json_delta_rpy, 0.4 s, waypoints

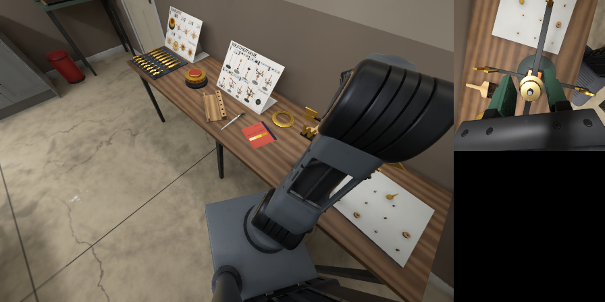R 259 -364 351, -34 -43 -84, -79 61 1, 42. Base. Camera 8 151 786, 52 -12 -84, -22 -98 0

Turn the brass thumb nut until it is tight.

{"arm": {"position": {"x": 4.1, "y": 4.4, "z": -9.4}, "rotation": {"roll": 23.1, "pitch": -16.9, "yaw": -3.8}}}
